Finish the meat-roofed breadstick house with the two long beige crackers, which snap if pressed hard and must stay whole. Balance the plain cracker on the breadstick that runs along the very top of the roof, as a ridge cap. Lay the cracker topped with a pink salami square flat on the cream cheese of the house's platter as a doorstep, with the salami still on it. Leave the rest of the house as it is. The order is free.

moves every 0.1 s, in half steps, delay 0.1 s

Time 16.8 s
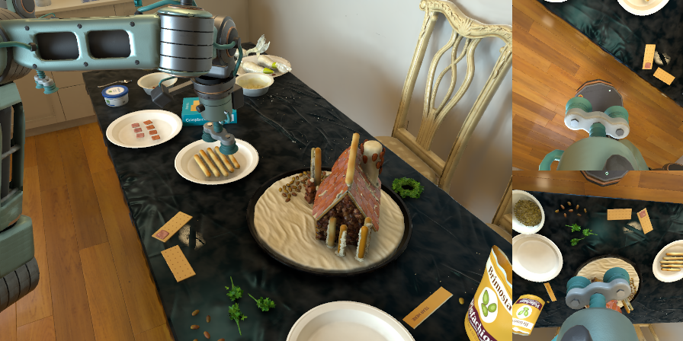C536 R480603415499600509431493572040e409550393 L374609487509600500570494429040e306559449

hold
Re498498492
Re493494481
Re491490473
R499498498e488490472
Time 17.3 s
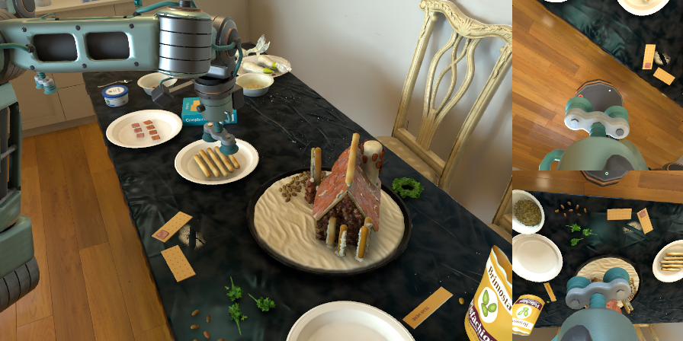C536 R480603416499600509432493573040e409549391 L374609487509600500570494429040e306559449

R489506509502504499500e480496494
R472520527503512498500e467504530
R454536544503522498500e450508556
R443548556506530499500
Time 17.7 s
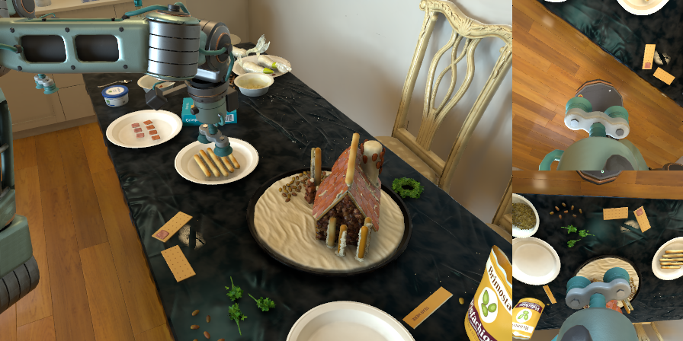C536 R476606419501599511436492576040e404548391 L374609486509600500570494429040e306559449

R438556556508534498500
R440560551511536498500
R445560548512538500500
R448560546512538500500
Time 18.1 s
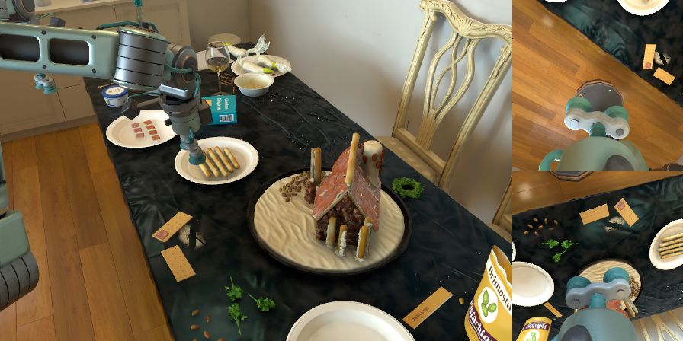C536 R463618431505598517457487590040e390551402 L374609487509600500570494429040e306559449

R450560544511536503500e455510515
R450560542511536503500e469500491
R454562540512536504500e483492475
R456562539512536504500e490494483
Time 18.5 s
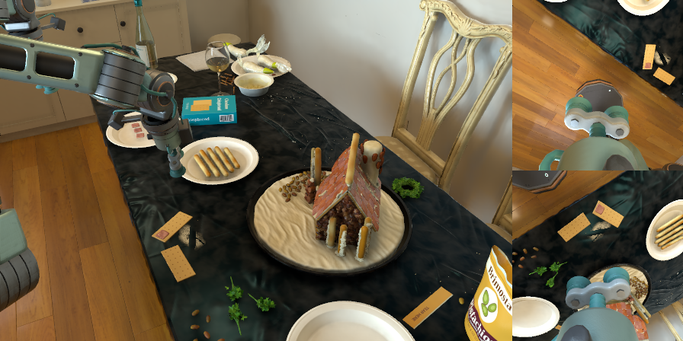C536 R453631441509597522484479597040e381553405 L374609487509600500570494429040e306559449

R457564538510538505500e495498496
R458566539510536505500e500504507
R459572541510536505500e503510524
R460576543510536508500e514510527
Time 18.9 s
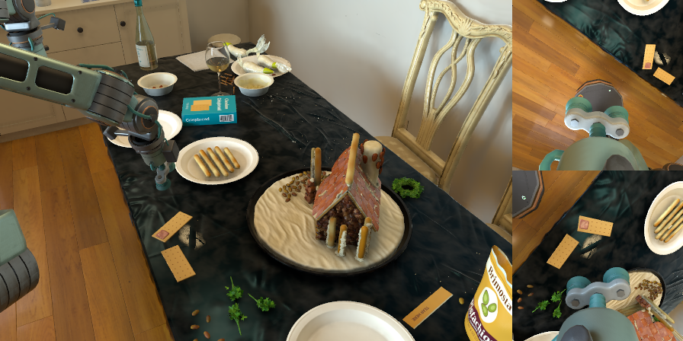C536 R443645450512596527512472595040e380552404 L374609487509600500570494429040e306559449

R464578541510536508500e530508526
R470580539510534508500e539512533
R477576535509528506500e548514536
R485568530508524505500e541520541
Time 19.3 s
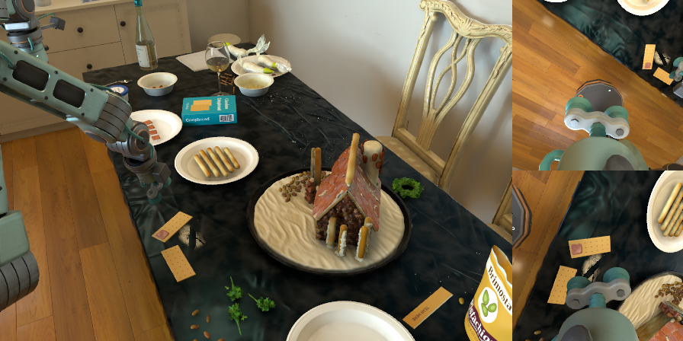C536 R436662458513595529538468587040e385555410 L374609487509600500570494429040e306559449

R493558523505518504500e528524542
R497548518505514504500
R500532512504510502500
hold
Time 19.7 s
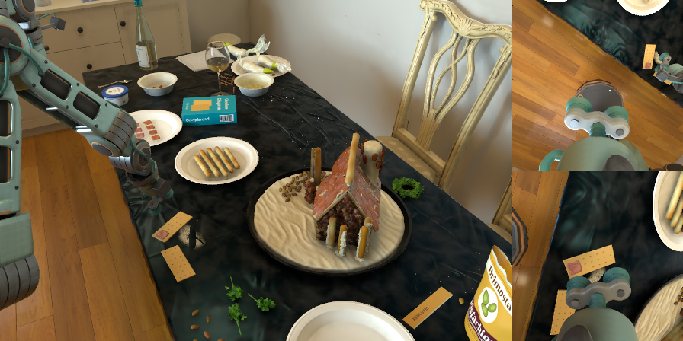C536 R435674463514594531550466580040e393560419 L374609487509600500570494429040e306559449

hold
hold
hold
R510524517487500506500
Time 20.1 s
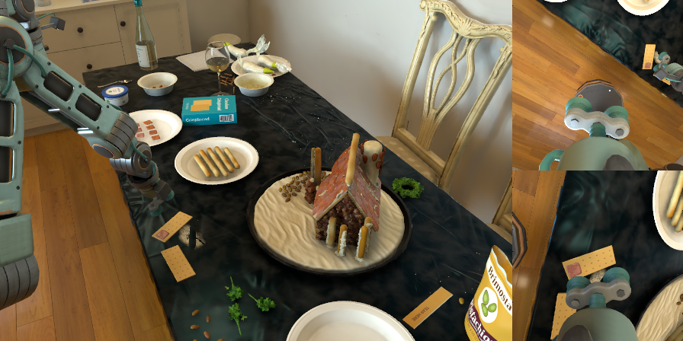C536 R435675463514594531551466579040e393561420 L374609487509600500570494429040e306559449

R521546531474500511500
R526560536469500514500
R521562531467500515500
R515558521472500512500
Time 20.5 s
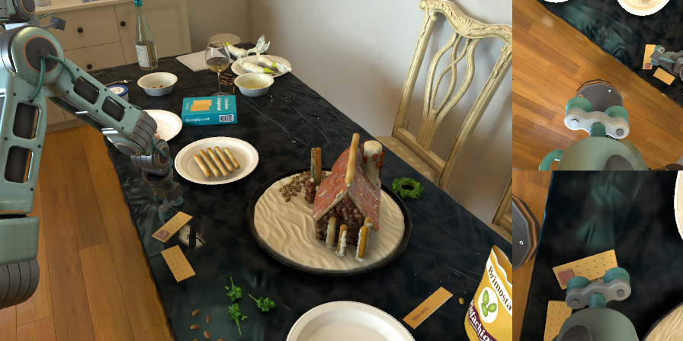C536 R439685469506599514552485584040e400568429 L374609487509600500570494429040e306559449

R508550514480500510500
R504538507488500507500
R501528502
R500518500
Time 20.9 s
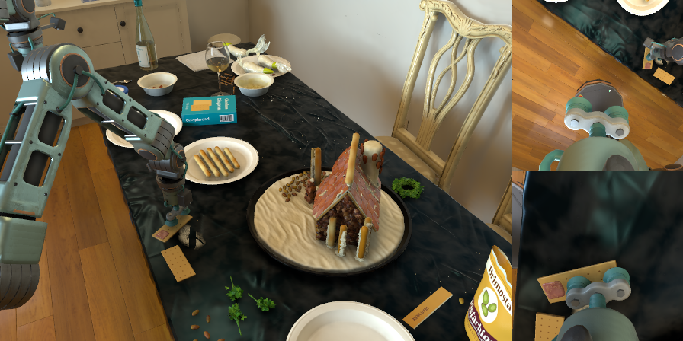C536 R441695472499600500553500585040e408578438 L374609487509600500570494429040e306559449

R498510501
R498504501
R500504500
hold
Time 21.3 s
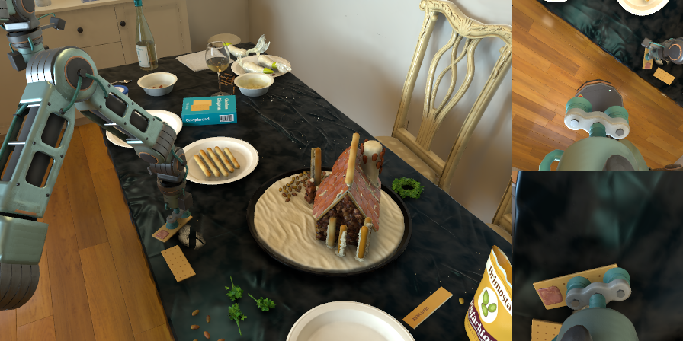C536 R441697472500600500553500585040e409580439 L374609487509600500570494429040e306559449

hold
hold
R500500500500500500460
hold
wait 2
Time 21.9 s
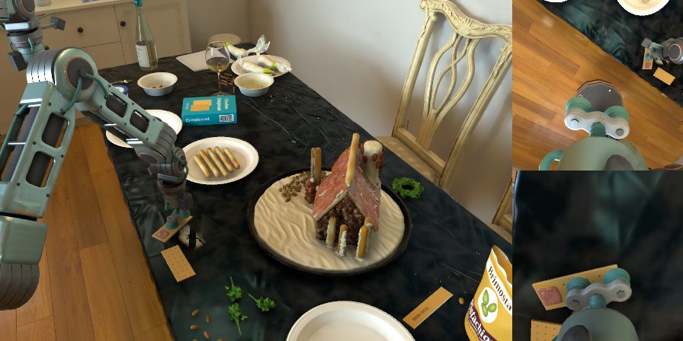C536 R441697472500600500553500585040e409581439 L374609487509600500570494429040e306559449

hold
hold
hold
hold
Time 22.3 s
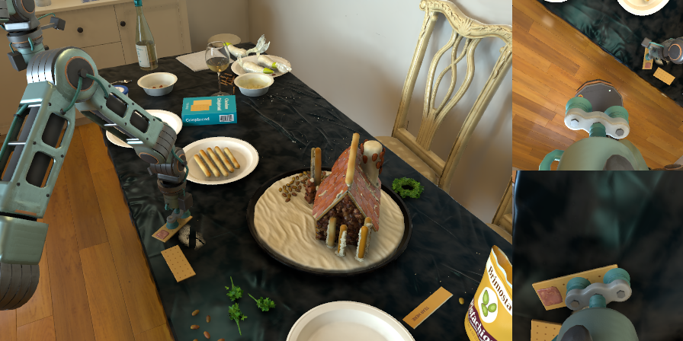C536 R441697472500600500553500585000e409581439 L374609487509600500570494429040e306559449

R502486499
R503470498500502500500
R510458497499510498500
R519454496501518497500
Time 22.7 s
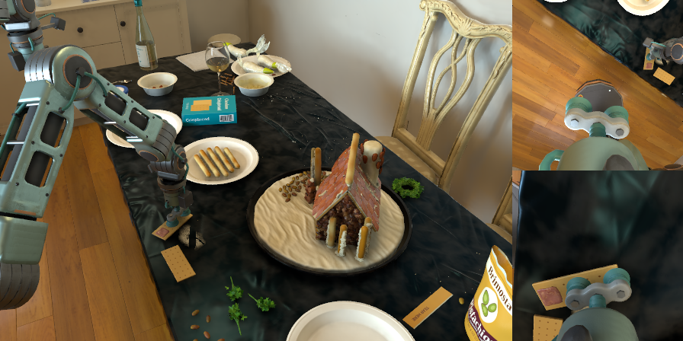C536 R442694472499600500553500585000e408579438 L374609487509600500570494429040e306559449

R524458497502528499500
R526466496500536500500
R527474495500538500500
R529478494502538499500
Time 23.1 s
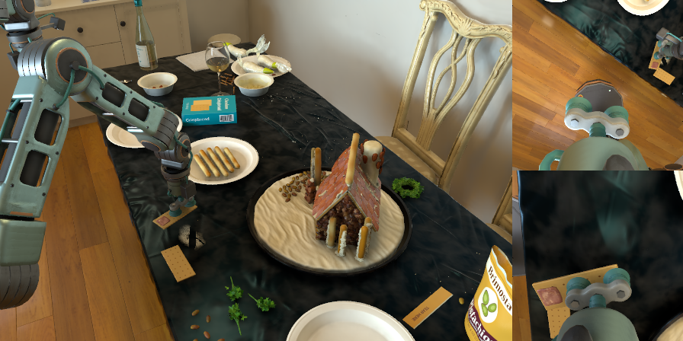C536 R446685471500600500569500573000e410574433 L374609487509600500570494429040e306559449

R529478494502538499500
R529480494502538499500
R529484494502538499500
R528486497500538500500
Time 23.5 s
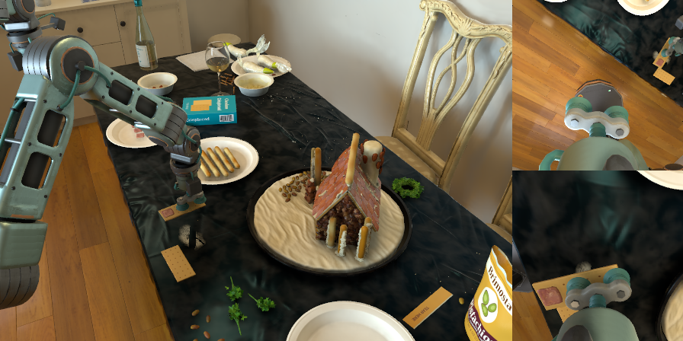C536 R453681470500600500586500551000e415571429 L374609487509600500570494429040e306559449

R529488494499538498500
R529490494501538497500
R529490494502540499500
R527492495500538500500
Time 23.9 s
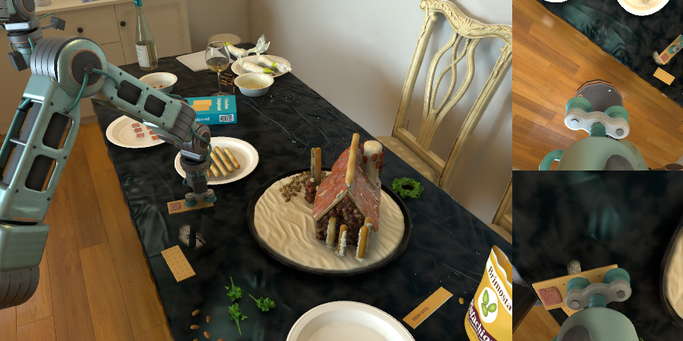C536 R459678468500600500597500524000e420570426 L374609487509600500570494429040e306559449

R527494495499538498500
R527494495501538497500
R527494495502538499500
R527494495500538500500
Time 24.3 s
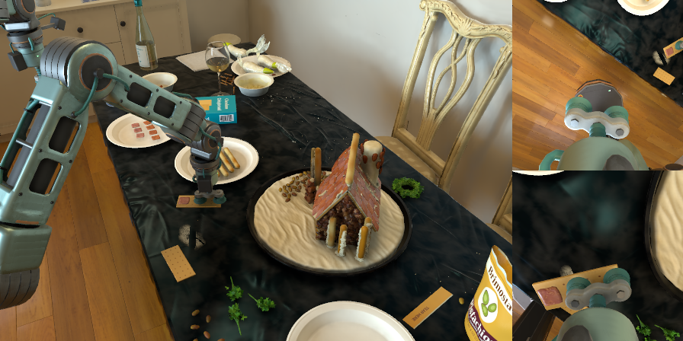C536 R465677467500600500600500495000e425571423 L374609487509600500570494429040e306559449

R529494494499538498500
R527496495499538498500
R527496495502538499500
R527498495502538499500
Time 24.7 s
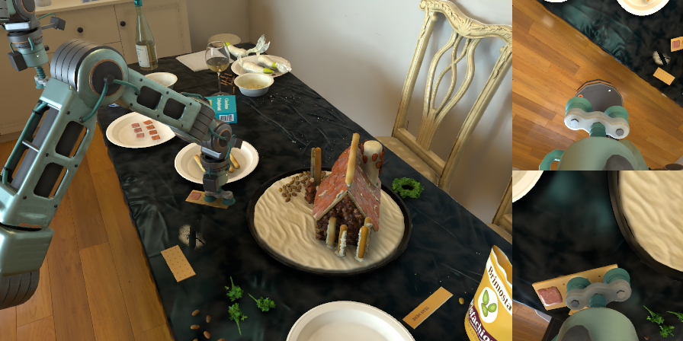C536 R471676466500600500594500467000e430571421 L374609487509600500570494429040e306559449

R529498494499538498500
R529498494499538498500
R527500495499538498500
R527500495500538500500
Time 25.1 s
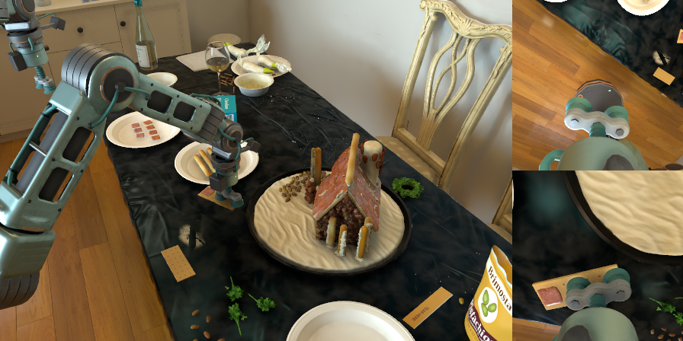C536 R477675465500600500581500442000e434573418 L374609487509600500570494429040e306559449

R529500494502538499500
R529500494501538497500
R529502494499538498500
R527502495500538500500
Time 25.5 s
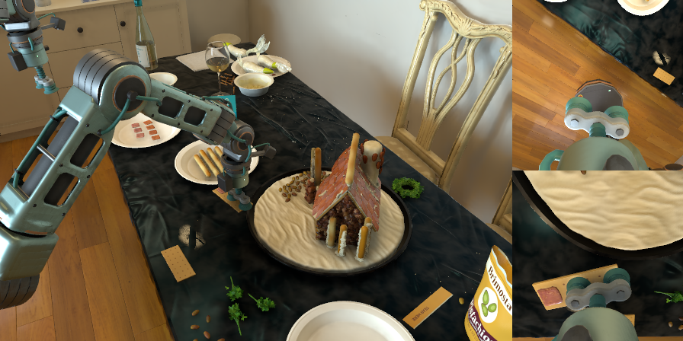C536 R483676464500600500561500421000e439575416 L374609487509600500570494429040e306559449

R530504496500538500500
R531504493499538498500
R531506493499538498500
R531506493500538500500
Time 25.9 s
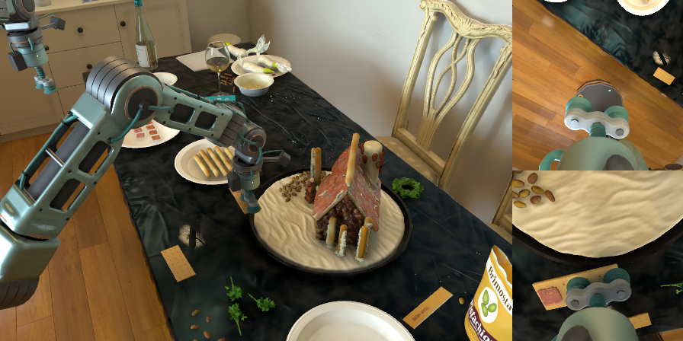C536 R490676462500600500537500407000e444578415 L374609487509600500570494429040e306559449

R532508495500538500500
R532508495500538500500
R534512494499538498500
R535514493499538498500
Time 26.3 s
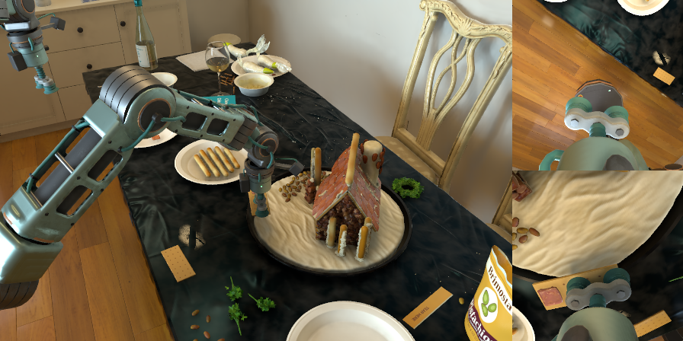C536 R497678461499600500509500400000e449582413 L374609487509600500570494429040e306559449

R535516493500538500500
R535520493502536499500
R537528492501522497500
R535534493499508498500
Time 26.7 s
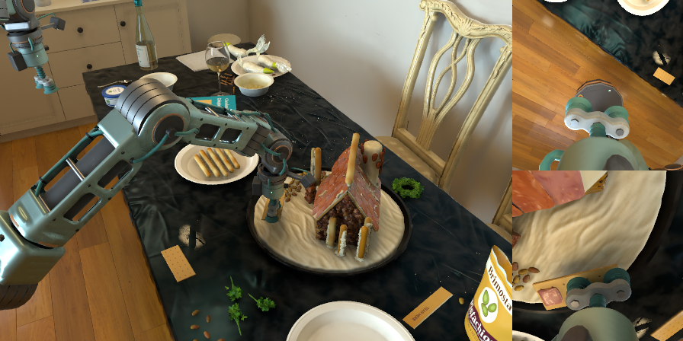C536 R505682459500600500481500402000e454587413 L374609487509600500570494429040e306559449

R527532495
R517524497
R506512499500500500500
hold
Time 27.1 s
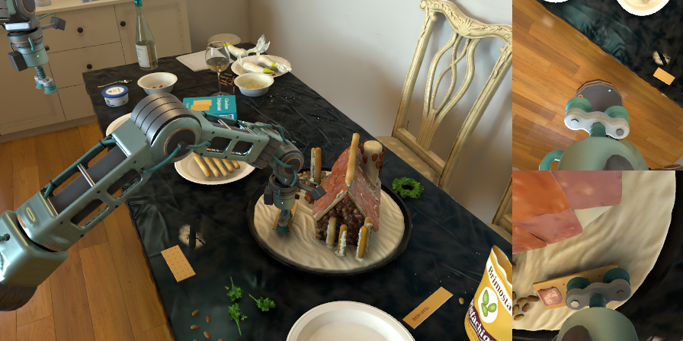C536 R511688458500600499477500403000e458594414 L374609487509600500570494429040e306559449

hold
hold
hold
R500504500
R500506500
